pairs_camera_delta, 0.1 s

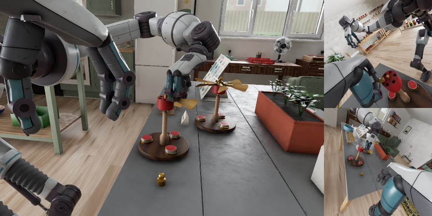R -118 4 281, -3 94 34, 79 -19 59, 80, tips 21 8 153, 34 108 155, 9 108 155. L 48 -19 689, -10 97 21, 54 -12 83, 0, tips 24 -45 132, 27 -70 135, 8 -55 79. Base. Camera 406, 3 -94 -34

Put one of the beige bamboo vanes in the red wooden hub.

R: position x=+0 y=+0 z=+0 grip=+1 thumb thumb_x=+0 thumb_y=+0 thumb_z=+0 index index_x=+0 index_y=+0 index_z=+0 middle middle_x=+0 middle_y=+0 middle_z=+0 | L: position x=+1 y=-1 z=+1 rotation rx=+0.1 ry=-2.4 rz=-0.8 thumb thumb_x=+1 thumb_y=-2 thumb_z=-1 index index_x=+0 index_y=+3 index_z=-1 middle middle_x=+0 middle_y=+0 middle_z=+0 | base forward=+0 left=+0 turn_left=+0.0
